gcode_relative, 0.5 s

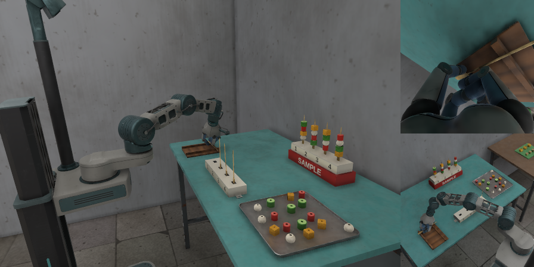R 712 335 30, 7 46 -88, -99 15 0, 8, tips 0 -15 158, -13 0 133, 0 11 158, 23 0 98. Base. Camera 51 -1088 574, 37 88 -29, 91 -40 -6

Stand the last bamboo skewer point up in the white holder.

G91 G1 X-2.3 Y-4.8 Z46.0 A0.4 B1.0 C-3.4 S0.0
